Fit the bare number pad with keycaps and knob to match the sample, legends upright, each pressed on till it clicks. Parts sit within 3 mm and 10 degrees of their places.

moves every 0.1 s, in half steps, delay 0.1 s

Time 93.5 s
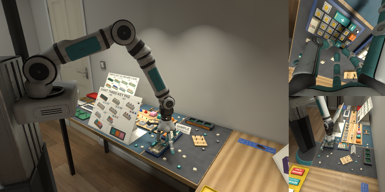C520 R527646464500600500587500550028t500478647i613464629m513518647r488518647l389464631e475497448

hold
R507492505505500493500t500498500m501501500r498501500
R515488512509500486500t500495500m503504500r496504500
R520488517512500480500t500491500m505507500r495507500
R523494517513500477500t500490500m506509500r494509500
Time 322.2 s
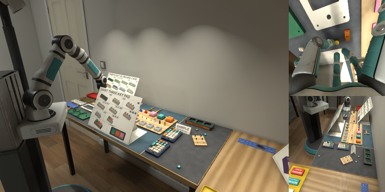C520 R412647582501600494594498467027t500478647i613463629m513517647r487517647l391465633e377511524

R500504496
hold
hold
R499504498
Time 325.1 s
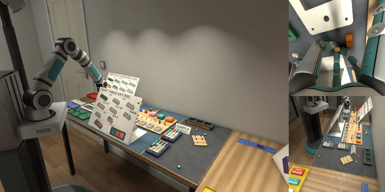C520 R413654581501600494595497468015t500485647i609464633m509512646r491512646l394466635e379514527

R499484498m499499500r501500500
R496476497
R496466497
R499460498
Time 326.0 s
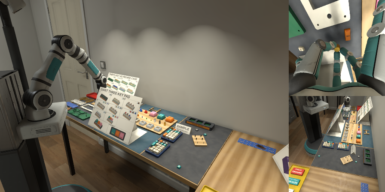C520 R412646581501600494595497467015t500485647i609464633m509513647r491513647l394466635e377510523

R505472509
R513468525500498500500
R522472543500496500500
R537480566502494499500
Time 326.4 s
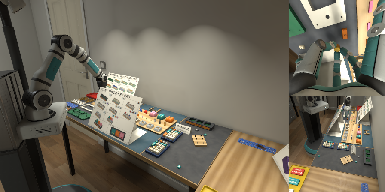C520 R415641586501600494595497468015t500485647i609464633m509513647r491513647l394466635e377511524

R554486582504494500500
R583490567504492500500
R608494534504492500500
R618496488504492500500
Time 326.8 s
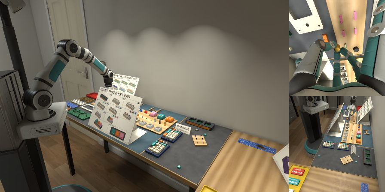C520 R429638601501600496596498474015t500485647i609464633m509513647r491513647l394466635e386521531

R616496450504490500500
R612496430504490500500
R609498423504492500500
R605498420504492500500
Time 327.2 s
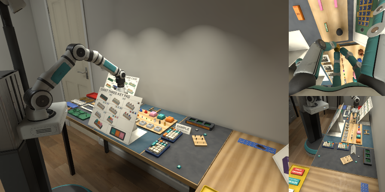C520 R455638591500600499598500480015t500485647i609464633m509513647r491513647l394466635e397524525

R604498418502492499500
R603498417499494498500
R602498415
R601498413m498498498r500498499
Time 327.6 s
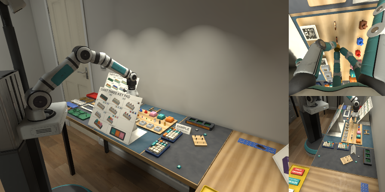C520 R478638573500600500599500485015t500485647i609464633m509513647r491513647l394466635e408528518

R600496411
R597496409
R593498406
R589498404
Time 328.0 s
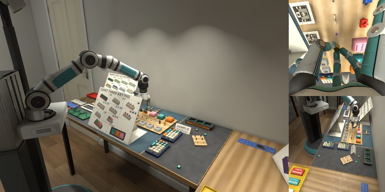C520 R501638554500600500599500485015t500485647i609464633m509512646r490512646l394466635e419536510

R585498399
R574498391
R563498383
R543496376499500498500
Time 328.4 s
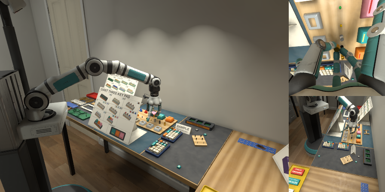C520 R519638531500600500599500485015t500485647i609464633m509513646r490512646l394466635e427544500

R524498370496500497500t500503499m500499500r501500500
R504496369494500497500
R489500370494500497500
R479502378495500498500
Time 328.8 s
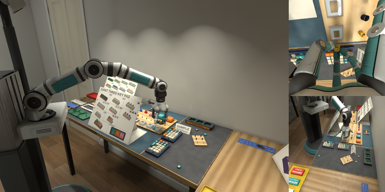C520 R523638503501600497599498485015t500486647i609464633m509513647r490513647l394466635e427539487

R474508390495500498500
R477514413
R484518439
R490522464m499498499
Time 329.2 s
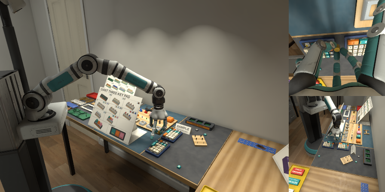C520 R519641481503600495599497485015t500486647i609464633m509513647r490513647l394466635e425534479

R495522482
R496512493
hold
R497498499
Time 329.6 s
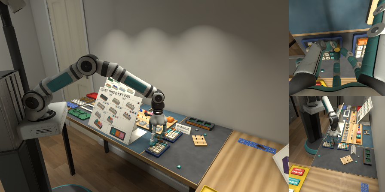C520 R518645478502600495599497485015t500486647i609464633m509513647r490513647l394466635e426535478

hold
hold
R497502499
R496506497
R496508497
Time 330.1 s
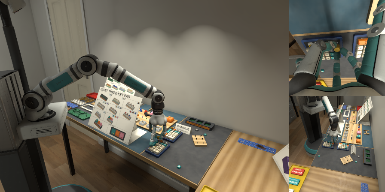C520 R518645478502600494599497485015t500486647i609464633m509513647r490513647l394466635e426535478

R496508497
R497508499
R499506498
R498504501
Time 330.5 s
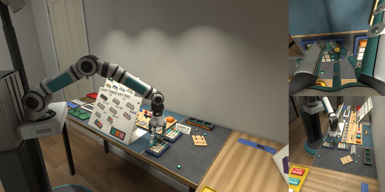C520 R518647477502600494599497485015t500486647i609464633m509513647r490513647l394466635e426536478

hold
hold
hold
hold
hold
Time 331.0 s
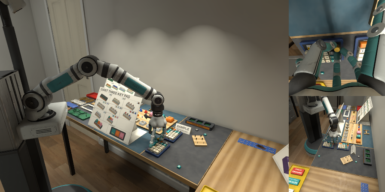C520 R518648478502600494599497485015t500486647i609464633m509513647r490513647l394466635e427536478

hold
Rt500501499m498498499r502499499
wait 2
Rm499499499r501499499l499499499
Rt500501500m501500500r499500500l499500500
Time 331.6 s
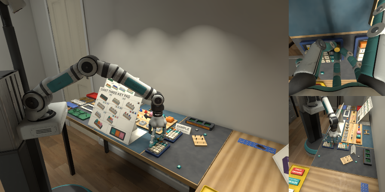C520 R518648478502600494599497485015t500485646i609464633m509513647r491513647l394466635e427536478

Rt500499500
Rm501501500r499501500
Rt500498500r499501500l500500501
Rm501502500r499502500l500499500
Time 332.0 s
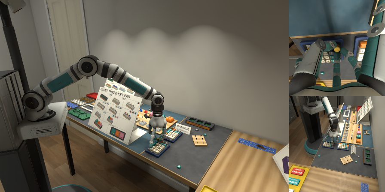C520 R518648478502600494599497485017t500484647i609464633m510514647r490513647l394466635e427536478

Rt500495500m503504500r496505500
Rt500495500i502500498r496506500l497499497
Ri503499497r497504500l495499496
Ri503499497m501501500
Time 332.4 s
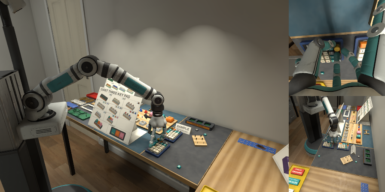C520 R518648478502600494599497485026t500480647i609464633m512517647r487518646l393465635e427536478

R497492499t500499500
R497482499l496499496
R497482499i504499496r501499500l497499497
Rl497499497
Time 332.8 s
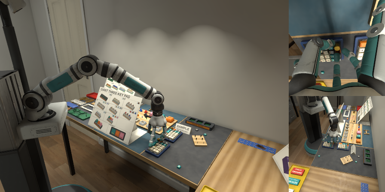C520 R517646478503600494599497485028t500478647i609464632m513518647r486519646l390465632e426535478

R500496500
hold
Rl497499497
R503494496504500498500t500496500m502503500r498503500
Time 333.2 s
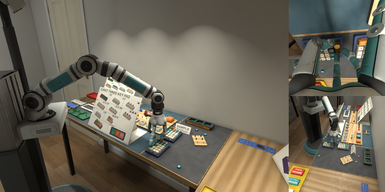C520 R518645478502600494599497485028t500478647i610464632m513518647r487518646l389464631e426535478

R513484495508500494500t500493500m504506500r496506500
R526480493506500486500t500490500m506508500r494508500l497499497
R534484491501500477500t500491500m506508500r494508500
R529494491500500478500
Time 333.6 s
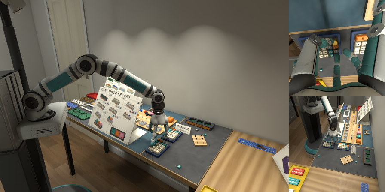C520 R522643477510599498598490485042t500470647i610464632m517523647r483523646l389464631e425533477

R518502495499500485500
R507510496
R502512499
R496514500
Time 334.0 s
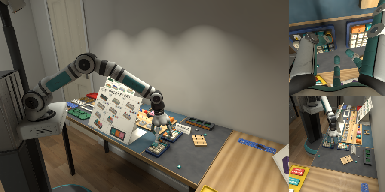C520 R526644476519598497597481485052t500466647i610464632m520528647r480527646l388464630e425533477

R489516501
R485522501t500498501
R485526501t500495502
R487530500t500492504
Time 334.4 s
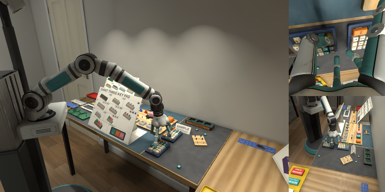C520 R524646476519598497597481485047t500473643i610464632m520528647r480528646l388464630e425533477

R488534499t500488505
R488540499t500484507
R490544498t500480509
R491546500t500476511
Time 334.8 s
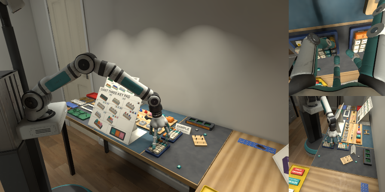C520 R523647477519598498597481485043t500480639i610464632m520528647r480528646l388464630e425533477

Rt500471512
R499534498t500467514
R505518497t500463514
R512504496t500461513
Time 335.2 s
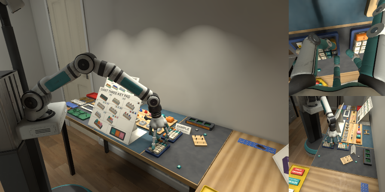C520 R523647477519598498597481485043t500479640i610464632m520528647r480528646l388464630e425533477

R514496497t500462510
R510488497t500466507
R499476498499500498500
R495470494t500482502
